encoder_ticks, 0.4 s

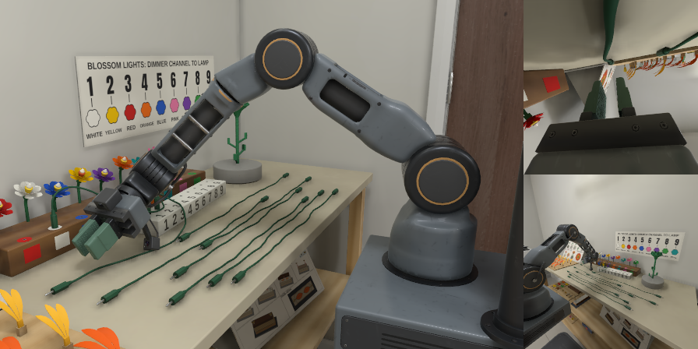R joints -8 48 88 79 60 51, 591 240 53, 10 88 -47, -99 12 1, 20. Torso joints 391. Base. Camera 51 790 366, 37 -89 -25, -92 -38 0
1953,2595,3046,2947,2733,2632,20,391,0,0,2048

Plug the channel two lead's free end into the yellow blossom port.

1910,2630,3000,2964,2717,2648,20,391,0,0,2048
